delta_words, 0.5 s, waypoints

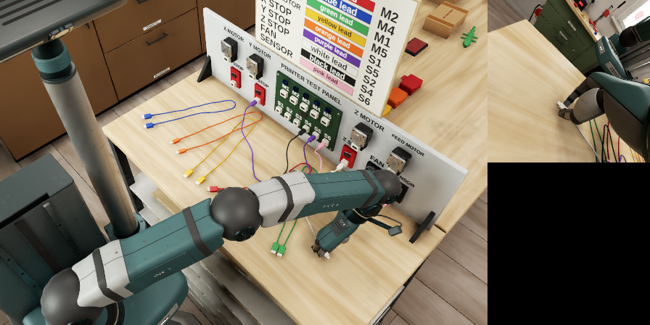R 196 993 502, -6 99 10, -86 0 -51, 0, tips 15 36 124, 16 58 126, 7 44 69. Base. Camera 1009, -1 78 62, 100 1 0

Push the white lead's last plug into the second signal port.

R up 16 away 1 tipaway 5 ccw 6 tipright 2 close 1t501510497i502489496m500500495 B500500500
